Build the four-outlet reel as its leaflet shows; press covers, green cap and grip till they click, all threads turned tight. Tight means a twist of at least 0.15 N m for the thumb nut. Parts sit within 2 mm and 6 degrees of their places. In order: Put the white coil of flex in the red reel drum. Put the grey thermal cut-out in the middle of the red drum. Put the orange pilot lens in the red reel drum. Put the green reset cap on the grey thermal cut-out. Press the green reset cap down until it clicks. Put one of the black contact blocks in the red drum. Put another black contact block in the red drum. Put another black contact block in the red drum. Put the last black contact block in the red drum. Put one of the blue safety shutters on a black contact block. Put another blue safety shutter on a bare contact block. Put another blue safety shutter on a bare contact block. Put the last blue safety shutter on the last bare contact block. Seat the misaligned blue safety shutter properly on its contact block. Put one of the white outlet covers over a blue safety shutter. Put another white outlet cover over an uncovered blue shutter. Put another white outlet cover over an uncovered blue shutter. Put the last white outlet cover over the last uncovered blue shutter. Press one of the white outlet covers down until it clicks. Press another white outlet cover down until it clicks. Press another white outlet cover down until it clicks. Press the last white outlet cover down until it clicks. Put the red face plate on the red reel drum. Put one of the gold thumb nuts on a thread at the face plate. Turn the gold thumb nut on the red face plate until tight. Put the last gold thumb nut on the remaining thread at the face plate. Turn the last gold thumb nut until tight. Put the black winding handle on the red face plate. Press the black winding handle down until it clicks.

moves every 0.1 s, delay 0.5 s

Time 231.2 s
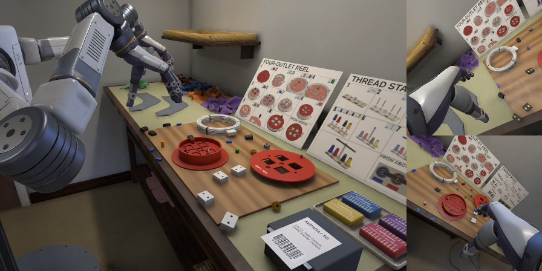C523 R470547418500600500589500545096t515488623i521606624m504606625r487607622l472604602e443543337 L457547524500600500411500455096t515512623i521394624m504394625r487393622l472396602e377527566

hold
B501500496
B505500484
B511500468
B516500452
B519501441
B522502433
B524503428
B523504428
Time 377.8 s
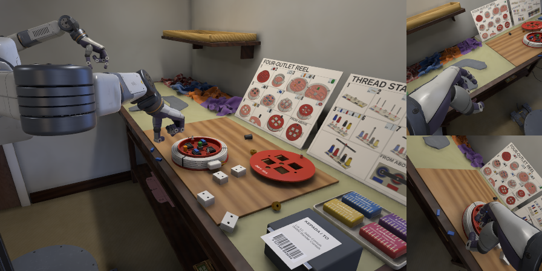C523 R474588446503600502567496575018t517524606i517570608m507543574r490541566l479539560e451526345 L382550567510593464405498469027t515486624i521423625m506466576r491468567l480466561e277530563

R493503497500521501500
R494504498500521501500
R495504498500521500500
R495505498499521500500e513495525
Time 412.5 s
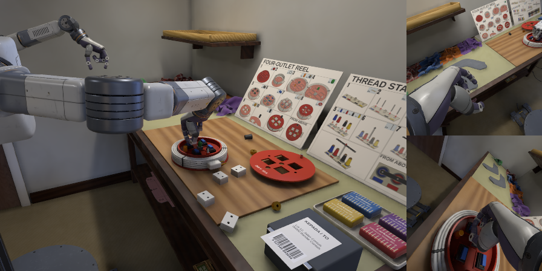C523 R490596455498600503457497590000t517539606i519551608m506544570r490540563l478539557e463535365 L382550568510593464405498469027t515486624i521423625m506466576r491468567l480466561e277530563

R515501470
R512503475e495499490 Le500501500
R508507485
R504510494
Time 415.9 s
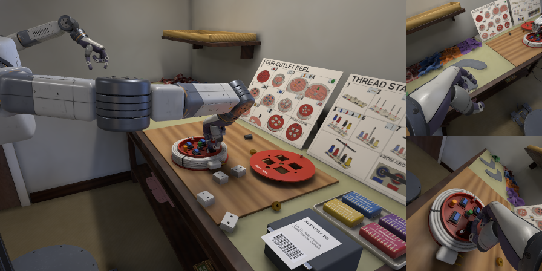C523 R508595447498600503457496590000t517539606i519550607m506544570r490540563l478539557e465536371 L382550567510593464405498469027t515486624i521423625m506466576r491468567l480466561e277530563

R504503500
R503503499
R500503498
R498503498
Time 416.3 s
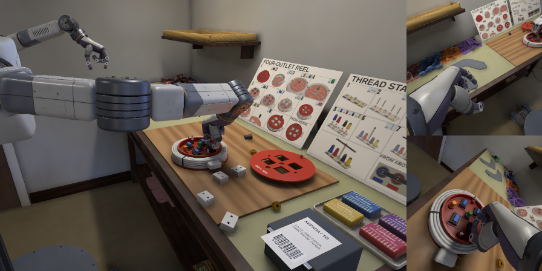C523 R508595448498600503457496590000t517538606i519550607m506543570r490540563l478539557e465536371 L382550567510593464405498469027t515486624i521423625m506466576r491468567l480466561e277530563

hold
hold
hold
R502503500
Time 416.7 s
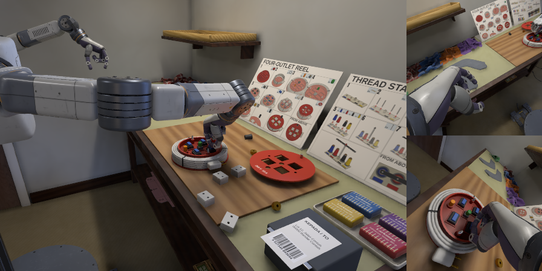C523 R509595448498600503457496590000t517538606i519550607m506543570r490540563l478539557e465536372 L382550567510593464405498469027t515486624i521423625m506466576r491468567l480466561e277530563

R503503501
R503503499
R502503496
R499503495
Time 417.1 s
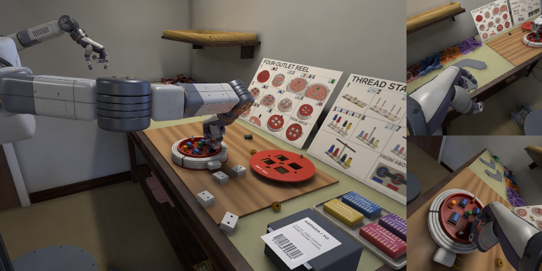C523 R509595448498600503457496590000t517539606i519550607m506543570r490540563l478539557e465536371 L382550567510593464405498469027t515486624i521423625m506466576r491468567l480466561e277530563

R496503496
R495502499
R495502501
R497502504
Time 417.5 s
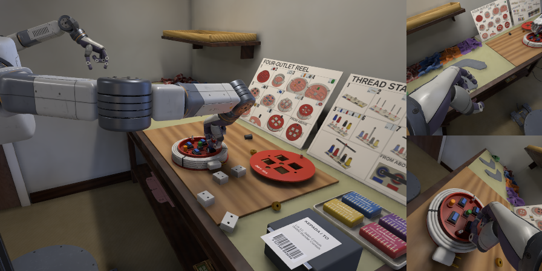C523 R510595448498600503457496590000t517539606i519550607m506543570r490540563l478539557e465536372 L382550567510593464405498469027t515486624i521423625m506466576r491468567l480466561e277530563

R499502505
R502502505
R504502504
R505502501
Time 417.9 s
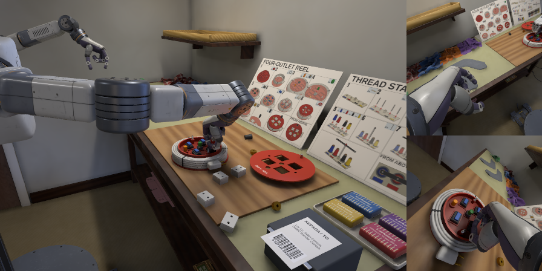C523 R508596447498600503457497590000t517539606i519550607m506543570r490540563l478539557e465536370 L382550567510593464405498469027t515486624i521423625m506466576r491468567l480466561e277530563

R505503499
R502503497
R498503497
hold
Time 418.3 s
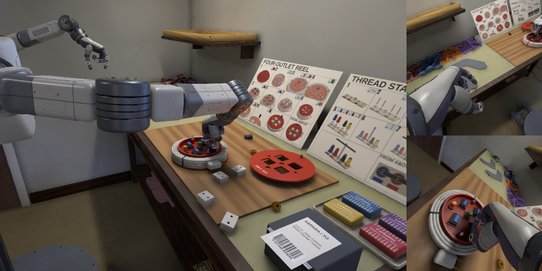C523 R508595448498600503457496590000t517538606i520550607m506543570r490540563l478539557e465537372 L382550567510593464405498469027t515486624i521423625m506466576r491468567l480466561e277530563

hold
hold
R500497500
R501490501
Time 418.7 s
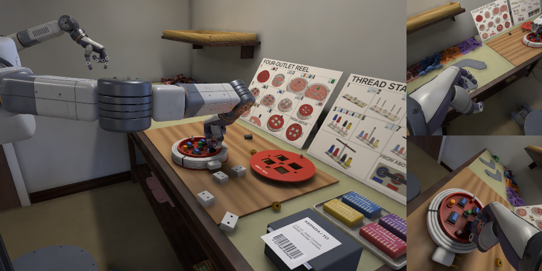C523 R509595448498600503457496590000t517538606i519550607m506543570r490540563l478539557e465537372 L382550567510593464405498469027t515486624i521423625m506466576r491468567l480466561e277530563

R505484505e502491507 Le500500500
R509481509
R510483511
R509487510
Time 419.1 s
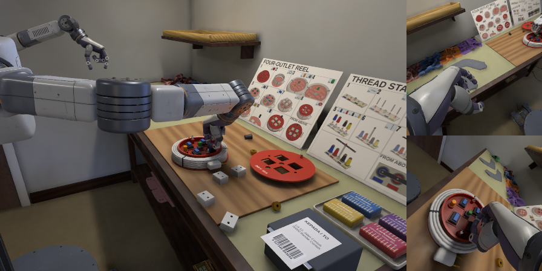C523 R509595448498600503457497590000t517539606i519550607m506543570r490540563l478539557e465537371 L382550567510593464405498469027t515486624i521423625m506466576r491468567l480466561e277530563

hold
R502497502
hold
hold
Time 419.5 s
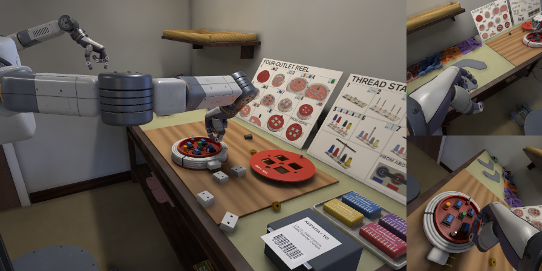C523 R511589450498600503457497590000t517539607i519550608m506543570r490540563l478539557e466534375 L382550567510593464405498469027t515486624i521423625m506466576r491468567l480466561e277530563

hold
R498504498t501502499i500499499
R496507496t501499500i500504500m500500501l501500501
R494509495t500492501i498512500m500500502r500500502l500500502
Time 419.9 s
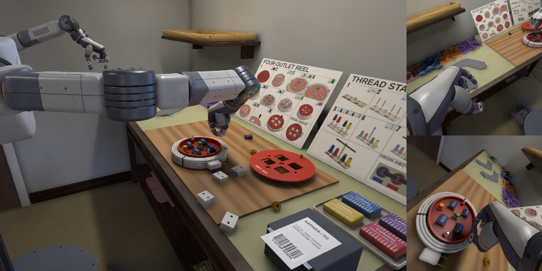C523 R513587452498600503457497590000t517539607i519550608m506543570r490540563l478539557e467533377 L382550567510593464405498469027t515486624i521423625m506466576r491468567l480466561e277530563

R493508495t500488500i498516500m500500502
R494509495t500489500i498514500m500500502r500500502l500500502
R494509495t500493500m500500502r500500502
R495510497t500497500m500500502
R496510497m500500502
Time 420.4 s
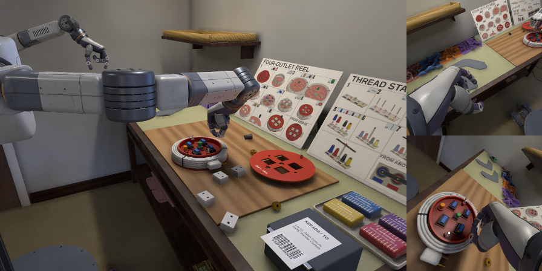C523 R512588451498600503457497590000t517538607i519552607m506544570r490540563l479539557e466534375 L382550567510593464405498469027t515486624i521423625m506466576r491468567l480466561e277530563

R498512499
R500512499
R500508500
hold
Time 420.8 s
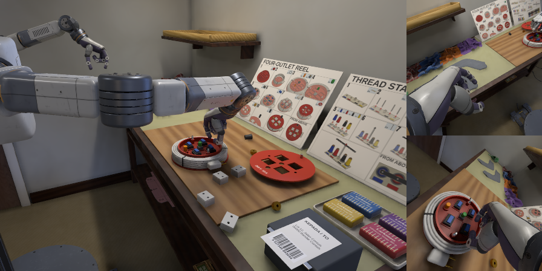C523 R509592449498600503457497590014t517526607i517568607m506543573r490540566l479539559e465535372 L382550567510593464405498469027t515486624i521423625m506466576r491468567l480466561e277530563

hold
hold
hold
Rt500505500i500495500
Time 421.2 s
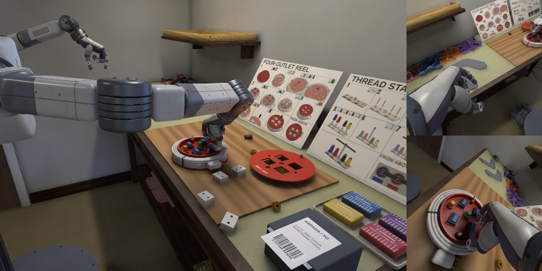C523 R509596449498600503457497590015t517526607i517568608m506543574r490540566l479539559e465537372 L382550567510593464405498469027t515486624i521423625m506466576r491468567l480466561e277530563

R501500499
hold
R501500499i500495500
Rt500501500i501495500
Rt500497500i501495500
Rt500499499i500499499m500500499r500500499
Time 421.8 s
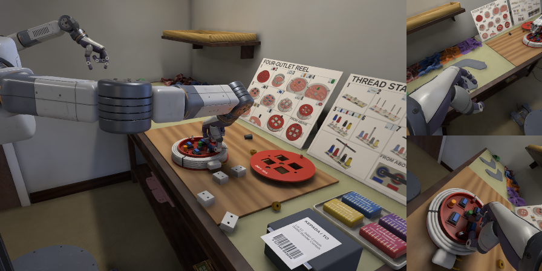C523 R509596449498600503457497590012t517528607i517566608m506543574r490540566l479539559e465537372 L382550567510593464405498469027t515486624i521423625m506466576r491468567l480466561e277530563

Rt500502498i500499498m500500497r500500497l500500498
hold
Rt500504499i500498499m500500497r500500497l501500497
Ri500496499m500500497r500500497
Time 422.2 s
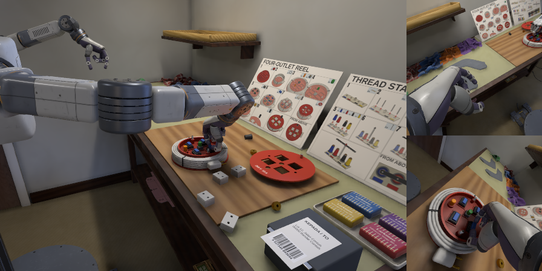C523 R509596448498600503457497590008t517530607i518562608m506543574r490540566l479539559e465537372 L382550567510593464405498469027t515486624i521423625m506466576r491468567l480466561e277530563

Rm500500497l501501498
Ri501496499m500500497r500501497l500501498
Rm500500497
hold
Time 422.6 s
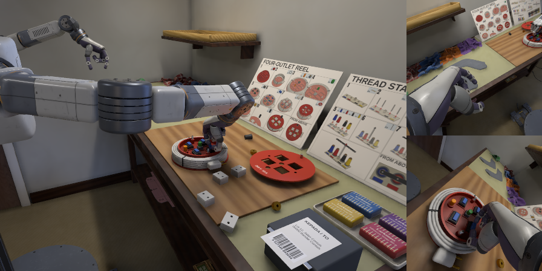C523 R509596448498600503457497590007t517530606i518562607m506543572r490540564l478539558e465537372 L382550567510593464405498469027t515486624i521423625m506466576r491468567l480466561e277530563

hold
Rt500501500i500498499
Rt500499500i499500500m500500501
Rt500498500i500502500
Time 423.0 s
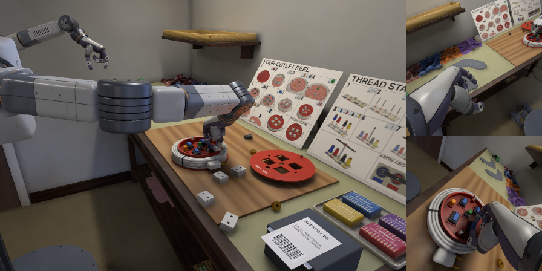C523 R509596448498600503457497590007t517531606i518562608m506543568r490541560l479540555e465537372 L382550567510593464405498469027t515486624i521423625m506466576r491468567l480466561e277530563

Rt500496500i500504500
hold
Rt500499500m500500502r500500502l500500502
R500497500m500500504r500499504
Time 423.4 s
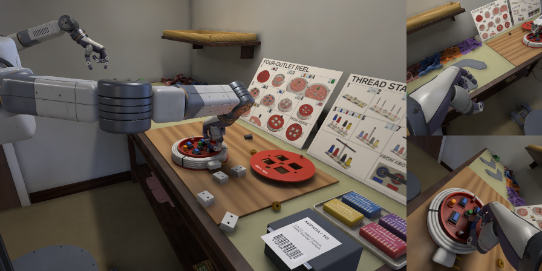C523 R509596448498600503457497590007t517531606i518562608m506543567r490541560l479540554e465537372 L382550567510593464405498469027t515486624i521423625m506466576r491468567l480466561e277530563

R500494500m500500505r500499504l500500503e500493499
R500491500m500500504r500500504
R500489500m500500503r500500502l500500502
R500491500r500500502
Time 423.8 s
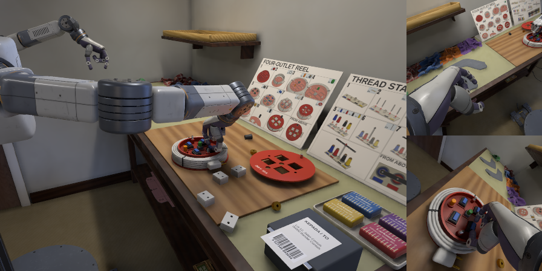C523 R509597448498600503457497590012t517527606i518566608m506543568r490541560l479540555e465537372 L382550567510593464405498469027t515486624i521423625m506466576r491468567l480466561e277530563

Rl500499501
hold
Rl501499501
hold
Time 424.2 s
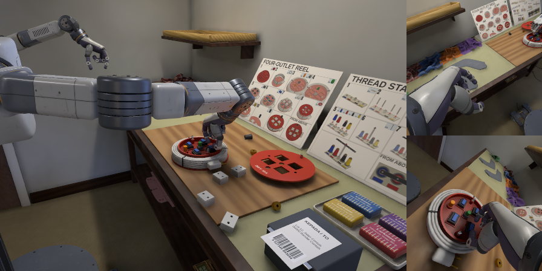C523 R509594448498600503457497590012t517528606i518566608m506543573r490540565l478540558e465535372 L382550567510593464405498469027t515486624i521423625m506466576r491468567l480466561e277530563

Rt500505500i500494499
R499502500
R499504499
R499508499i500495500
R500510499t500501500i500495500
R500508500t500501500
